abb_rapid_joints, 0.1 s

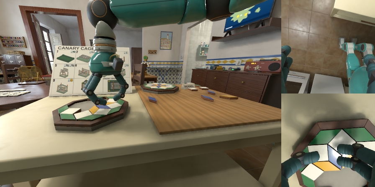R joints 117 46 -83 99 94 -81 -35, 496 -32 44, 1 1 -100, -39 92 1, 27, tips 0 -22 130, 12 22 131, -12 21 131. L joints 147 119 -79 131 -53 112 -40, 289 357 268, 0 0 -100, 0 -100 0, 126, tips 0 75 145, 12 -74 147, -12 -74 147. Torso joints 368. Base. Head -19 16. Camera 182 -30 158, 91 -31 -27, -32 -95 0
T_ROB_R: MoveAbsJ [117.1,46.0,-83.1,98.5,94.1,-81.3,-35.0], vmax, fine, tool0;
T_ROB_R: g_MoveTo 27.0;
T_ROB_R: Set_thumb [0.0,-22.5,129.5];
T_ROB_R: Set_index [11.5,21.9,131.0];
T_ROB_R: Set_middle [-11.5,21.4,130.9];
T_ROB_L: MoveAbsJ [146.5,118.8,-78.6,130.8,-53.1,112.4,-40.1], vmax, fine, tool0;
T_ROB_L: g_MoveTo 126.1;
T_ROB_L: Set_thumb [0.0,75.1,145.4];
T_ROB_L: Set_index [11.5,-74.0,146.6];
T_ROB_L: Set_middle [-11.5,-74.0,146.6];
Set_torso [368.4];
Set_base [0.0,0.0,0.0];
Set_head [-18.6,15.9];

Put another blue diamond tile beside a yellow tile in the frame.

T_ROB_R: MoveAbsJ [114.9,53.8,-82.4,103.4,94.3,-81.7,-37.2], vmax, fine, tool0;
T_ROB_R: g_MoveTo 26.5;
T_ROB_R: Set_thumb [0.0,-23.0,129.5];
T_ROB_R: Set_index [11.5,22.1,130.9];
T_ROB_R: Set_middle [-11.5,20.8,131.0];
T_ROB_L: MoveAbsJ [146.6,118.7,-78.5,130.8,-53.1,112.4,-40.0], vmax, fine, tool0;
Set_base [0.1,0.0,0.0];
Set_head [-18.5,15.9];
